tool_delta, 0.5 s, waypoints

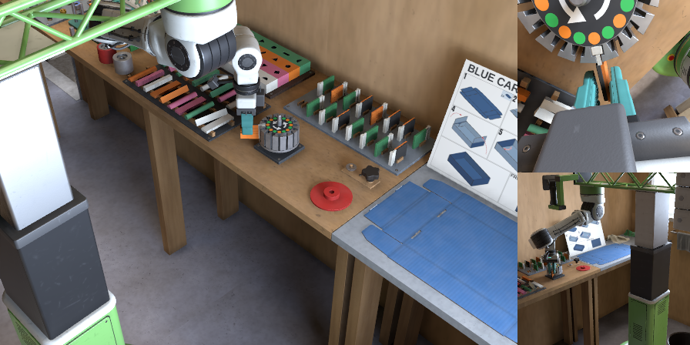R -42 1097 1453, 0 100 0, -3 0 -100, 18. Base. Camera 1161, -1 65 76, 100 1 0

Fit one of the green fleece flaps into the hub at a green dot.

R510495470500500500507 B500499500
